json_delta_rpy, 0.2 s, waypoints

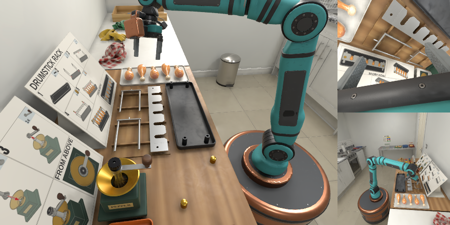R 627 -367 1039, 21 33 -92, -62 78 14, 110. Camera 798 410 1394, -25 -71 -65, -95 33 1

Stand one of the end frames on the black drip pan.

{"arm": {"position": {"x": 23.8, "y": 5.7, "z": -29.1}, "rotation": {"roll": 3.2, "pitch": -5.1, "yaw": 8.9}}}
